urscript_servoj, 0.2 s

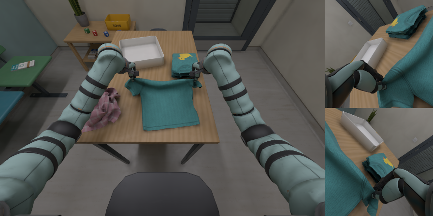R joints 49 24 -15 97 58 -111 60, 597 -156 893, 0 -1 -100, 99 14 0, 0, tips 12 29 105, 18 39 104, 3 39 106. L joints 51 26 -20 97 59 -109 63, 598 143 894, 0 0 -100, -99 14 0, 0, tips 13 -31 105, 19 -42 105, 3 -40 105. Torso joints 211. Base. Head 0 48. Camera 156 0 1318, 54 0 -84, 0 -100 0
servoj([0.8544, 0.4133, -0.2700, 1.6988, 1.0107, -1.9378, 1.0391]) # right
rq_move(255) # right
set_thumb([0.012, 0.029, 0.105]) # right
set_index([0.018, 0.039, 0.104]) # right
set_middle([0.003, 0.039, 0.106]) # right
servoj([0.8895, 0.4509, -0.3486, 1.6860, 1.0333, -1.9040, 1.0972]) # left
rq_move(255) # left
set_thumb([0.013, -0.031, 0.105]) # left
set_index([0.019, -0.042, 0.105]) # left
set_middle([0.003, -0.040, 0.105]) # left
set_torso([0.211])
set_base([0.000, 0.000, 0.0000])
set_head([0.0014, 0.8362])

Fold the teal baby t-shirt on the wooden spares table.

set_thumb([0.017, 0.065, 0.085]) # right
set_index([0.014, 0.017, 0.090]) # right
set_middle([0.005, 0.026, 0.097]) # right
servoj([0.8905, 0.4509, -0.3481, 1.6864, 1.0353, -1.9068, 1.0986]) # left
set_thumb([0.018, -0.069, 0.083]) # left
set_index([0.014, -0.016, 0.090]) # left
set_middle([0.005, -0.028, 0.098]) # left
